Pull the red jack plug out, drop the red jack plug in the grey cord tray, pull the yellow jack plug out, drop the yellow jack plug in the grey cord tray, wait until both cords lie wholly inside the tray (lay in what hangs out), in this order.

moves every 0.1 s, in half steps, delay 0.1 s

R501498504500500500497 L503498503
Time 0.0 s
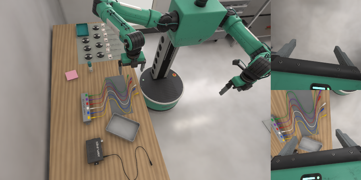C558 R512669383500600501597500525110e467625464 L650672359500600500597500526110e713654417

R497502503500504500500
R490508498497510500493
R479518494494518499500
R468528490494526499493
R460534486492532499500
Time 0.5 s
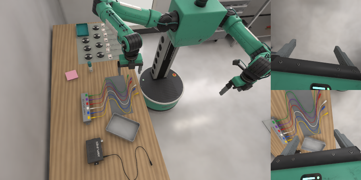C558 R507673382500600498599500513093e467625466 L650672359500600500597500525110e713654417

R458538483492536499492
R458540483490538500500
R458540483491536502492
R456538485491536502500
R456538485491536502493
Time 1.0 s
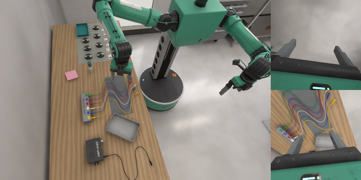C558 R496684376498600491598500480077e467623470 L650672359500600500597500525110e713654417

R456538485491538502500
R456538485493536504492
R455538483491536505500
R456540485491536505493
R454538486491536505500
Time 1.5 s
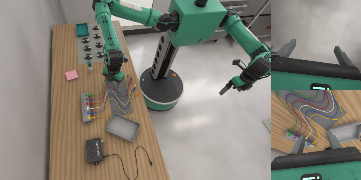C558 R484695372491599485586500449055e467623469 L650672359500600500597500525110e713654417

R454538486494536505492
R454538486494538505500
R454540486492538506492
R454538486494536508500
R456538487495536507493
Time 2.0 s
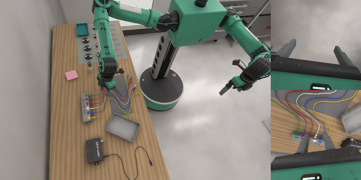C558 R471706367481597484564500423039e466627465 L650672359500600500597500525110e713654417

R456538487495536507500
R456538487494536508493
R456536487495536509500
R457536489496534508497
R464530491498530507500
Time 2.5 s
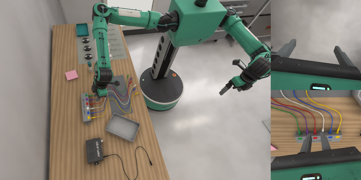C558 R459716363470595489536500407022e465637458 L650672359500600500597500525110e713654417

R475522495498522504500
R486510499498512504500
hold
hold
hold
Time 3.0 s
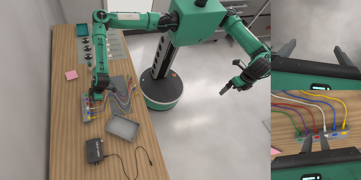C558 R455720362467594491526500403022e465642456 L650672359500600500597500525110e713654417

hold
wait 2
R501494504
hold
hold
R503496503
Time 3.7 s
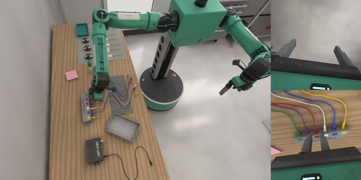C558 R456719362467594491526500403022e465642457 L650672359500600500597500525110e713654417

hold
R500500503
R493512504
R487526503
R486538501
R488542502
R491538502499500498500
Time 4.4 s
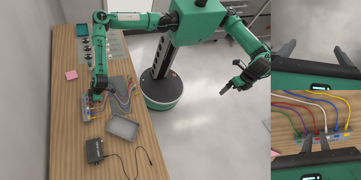C558 R453726362467594491526500403022e465645455 L650672359500600500597500525110e713654417

R497528503
R500514503500500500500
hold
hold
R503496503500500500478
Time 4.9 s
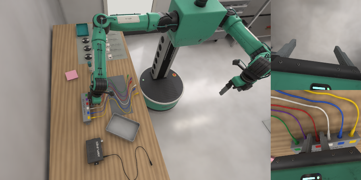C558 R452731362467594491526500403022e465647454 L650672359500600500597500525110e713654417

hold
hold
hold
hold
R506498508
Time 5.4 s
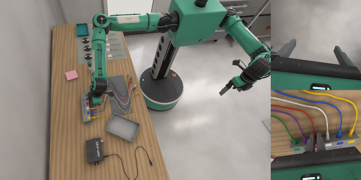C558 R452731361467594491526500403006e465647454 L650672359500600500597500525110e713654417

R515498511
R524498514
R532496517
R532496517
R520496515 L505498506
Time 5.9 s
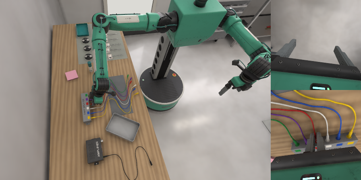C558 R456731363467594491526500403006e465645455 L650672359500600500597500525110e713655417

L500498503
hold
R500500500
L501498502
hold
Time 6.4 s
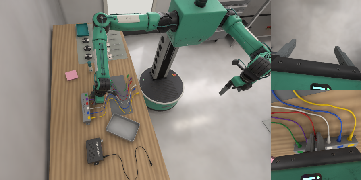C558 R457731363467594492526500403006e465646455 L650672359500600500597500525110e713654417

R503492503498500501500
R504478505
R506456508498500504500
R514426514496500508500
R525404521496500514500
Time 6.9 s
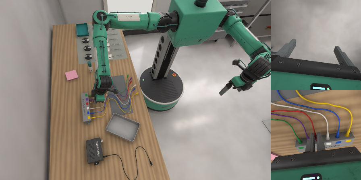C558 R458723364464593490526500403006e465640457 L650672359500600500597500525110e713654417

R537396532496500514500
R545400538496500514500
R549400543496500514500
R551402543497500515500
R551402543497500515500e516444526
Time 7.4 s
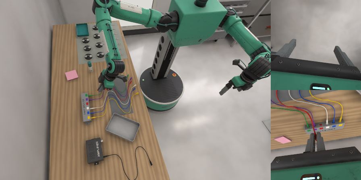C558 R469697373452587486526499404006e468621466 L650672359500600500597500525110e713654417

R551402543497500515500
R551402543496500514500
R550402542496502514500
R551400543497502515500
R551400543497500515500
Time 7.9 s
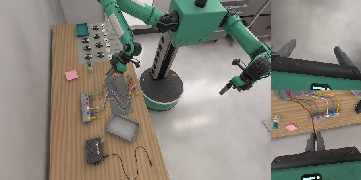C558 R482672384441579483526499403006e473608474 L650672359500600500597500525110e713655417

R551400543497500515500
R551402543496500514500
R553402542496500514500e532446517
R551402543497500515500
R551400543497502515500
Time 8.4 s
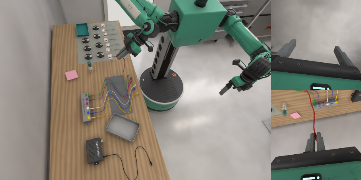C558 R494649393431570480527499404006e478598480 L650672359500600500597500525110e713654417

R553400542496502514500
R553400542496500514500
R550398542497500515500
R539392535497500515500
R527390520496500517500
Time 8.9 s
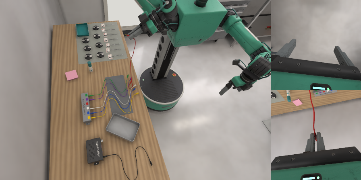C558 R507620404421558478526500404006e492581489 L650672359500600500597500525110e712654417

R507398496497500515500
R493414470496500514500
R483434442496500511500e521480459
R479450424498500510500e502496431
R476456418498500507500e500498425
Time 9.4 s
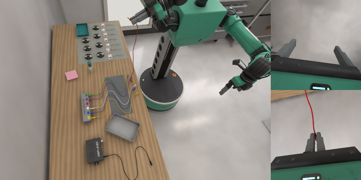C558 R506600394416549477526500403006e499575483 L650672359500600500597500525110e712654417

R475458417498500507500
R476456418496498508500
R479456419496498508500e515498430
R479462419498498507500e507508424
R475472417497500505500e513506427
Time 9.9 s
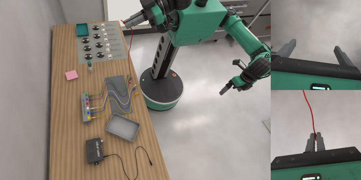C558 R499589372413544477526500403006e502574466 L650672359500600500597500526110e713654417

R475484417
R476490418e513512427
R479496419500498503500e506522422
R476500418e513520424
R476500418e521520425
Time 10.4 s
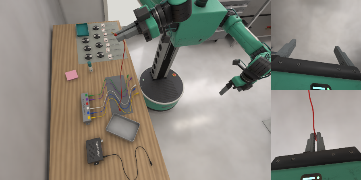C558 R493587349412542477526500403006e506577448 L650672359500600500597500525110e713654417

R479496419e519526422
R478496420498500501500e526526421
R480498426498502501500e529528422
R485500445500504500500e525530433
R490498466500504500500e520522452
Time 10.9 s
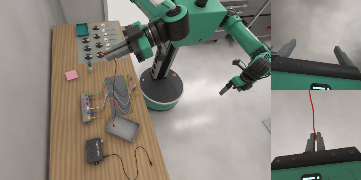C558 R487587329412542479524500403006e511584430 L650672359500600500597500525110e713654417

R495496488
hold
hold
hold
hold
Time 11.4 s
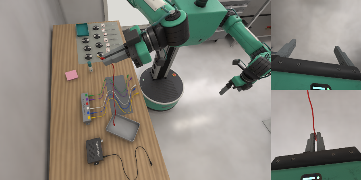C558 R486587327412542479523500403006e512585427 L650672359500600500597500525110e713654417

hold
R503498503
R504498505
hold
hold
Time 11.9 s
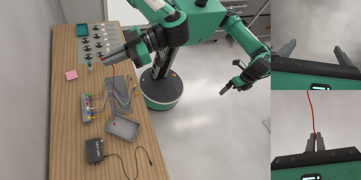C558 R486588327412542479523500403006e513585427 L650672359500600500597500525110e713654417

hold
hold
hold
hold
hold
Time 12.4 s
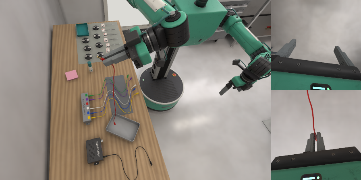C558 R486588327412542479523500403006e513585427 L650672359500600500597500525110e713654417

hold
hold
hold
hold
hold
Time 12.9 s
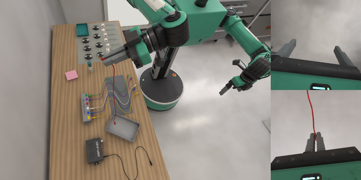C558 R486588327412542479523500403006e513585427 L650672359500600500597500525110e713654417

hold
R500514503500500497500
R498534501501502494500
R496564498501502489500
R496586495503502485500
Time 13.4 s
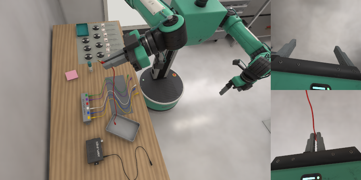C558 R486595326413546480522500403006e510587427 L650672359500600500597500525110e713654417

R496600495504500483500
R499604496504500483500
R502606496503498482500
R503606495503496482500
R504606492504490483500
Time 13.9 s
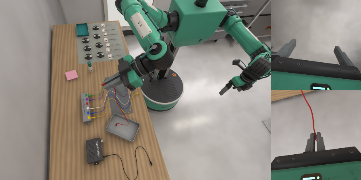C558 R485623324422559481523500403006e502596425 L650672359500600500597500525110e713654417

R505602488504484483500
R507592484504476486500
R511578478504470486500
R512568477504464489500
R515562477505462491500
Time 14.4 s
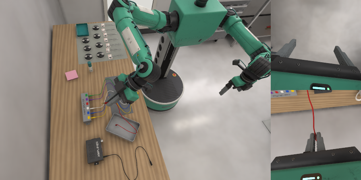C558 R487645319434569470541500409006e495605425 L650672359500600500597500525110e713654417

R515560477505462491500
R514556476505464491500
R512554477505464493500
R513552479505464493500
R515550477505462493500
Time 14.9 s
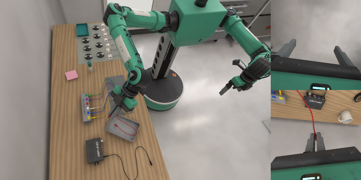C558 R490663312454576453571500430006e487615427 L650672359500600500597500525110e713654417

R516550479506462495500
R519558479508464494500
R523566481508464494500
R526576484511464494500
R527580485512466495500
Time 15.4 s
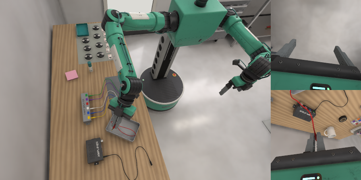C558 R495680306475582448590500457006e485622424 L650672359500600500597500525110e713654417

R529588489513474494500
R530594496513486494500
R531598513515498493500
R534596529516508494500e527508467
R533594540515514496500e527504470
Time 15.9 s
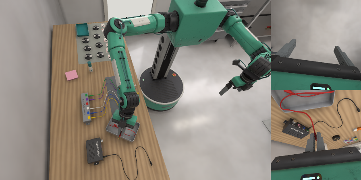C558 R503705306485589457594500466006e490627417 L650672359500600500597500525110e713654417

R531588544512520495500e530500467
R527582545511526494500e533496468
R523570541511528494500e533500468
R515552534507524496500
R509530524503518497500
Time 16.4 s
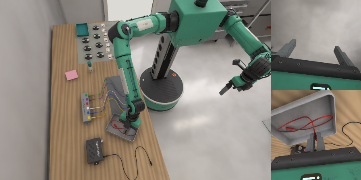C558 R509726316481593470585500447006e496627410 L650672359500600500597500525110e713654417

R506512513502510499500
hold
hold
hold
hold
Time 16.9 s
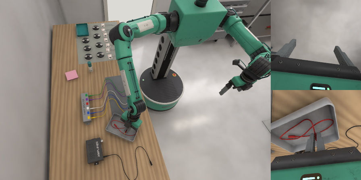C558 R509728317480594471582500443006e497627410 L650672359500600500597500525110e713654417

hold
R500494503
hold
hold
hold
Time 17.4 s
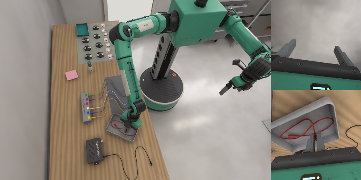C558 R509728317480594471582500443006e496627410 L650672359500600500597500525110e713654417

hold
hold
hold
hold
hold
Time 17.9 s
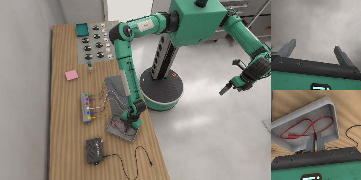C558 R509728317480594471582500443006e496627410 L650672359500600500597500525110e713654417

hold
hold
hold
hold
hold
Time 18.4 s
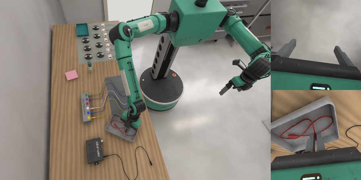C558 R509728317480594471582500443006e496627410 L650672359500600500597500525110e713654417

hold
hold
R503496503500500500516
hold
hold
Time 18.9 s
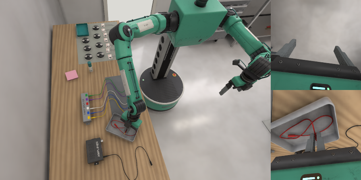C558 R509728318480594471582500443022e496627410 L650672359500600500597500525110e713654417

hold
R500488503
R500474503500502500500
R499452506500506500500
R497428505500510500500
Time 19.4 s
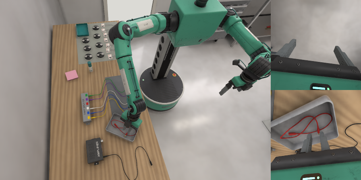C558 R509723318480594472581500442022e496625411 L650672359500600500597500525110e713654417

R479424512500518500500
R451442525500526500500
R427468537500532500500
R415490542500536500500
R412502544500536500500
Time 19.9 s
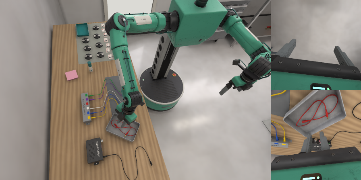C558 R495711324474594477565500424022e489621420 L650672359500600500597500525110e713654417

R412504544500536500500
R412502544500536500500
R412504544500536500500
R414512543503534500500
R421524539501530502500
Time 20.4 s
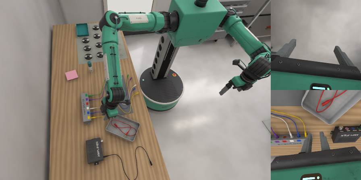C558 R472714335469594487538500407022e481626428 L650672359500600500597500525110e713654417

R437528534500522500500
R458526524500514500500
R477514514
R492504506
hold
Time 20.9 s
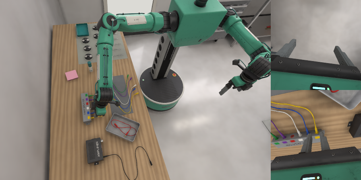C558 R462719339468594491527500404022e479630430 L650672359500600500597500525110e713654417

R501498504
hold
hold
hold
R494508502498502501500
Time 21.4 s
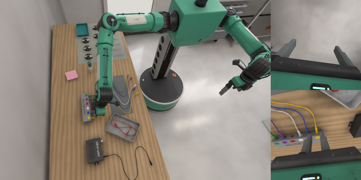C558 R462720340467594491527500404022e478630431 L650672359500600500597500525110e713654417

R487522500
R484534500
R487538500
R493536501
R497528503
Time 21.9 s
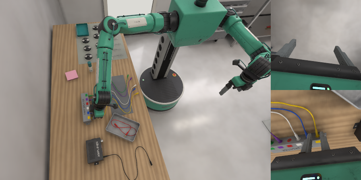C558 R458729339467594491526500403022e480633427 L650672359500600500597500525110e713654417

R500514503
hold
hold
R503496503500500500478
hold
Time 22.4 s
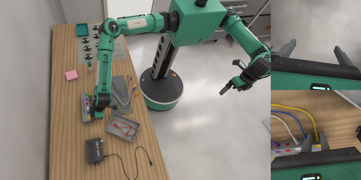C558 R458731339467594491526500403013e480634426 L650672359500600500597500525110e713654417

hold
hold
hold
R509498511
R519498513
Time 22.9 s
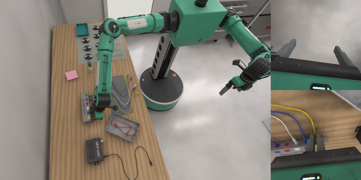C558 R458731338467594490526499403006e480633426 L650672359500600500597500525110e713654417

R528496515
R534496519
R531496519
R516496513 L507498505
hold
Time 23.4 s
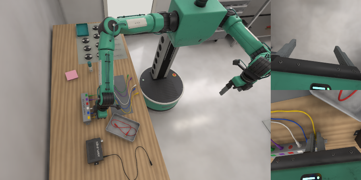C558 R463730340467594491526500403006e480632427 L651672359500600500597500526110e713655417

hold
R498500501 L497498500
hold
hold
R505476506500500503500 L502498506
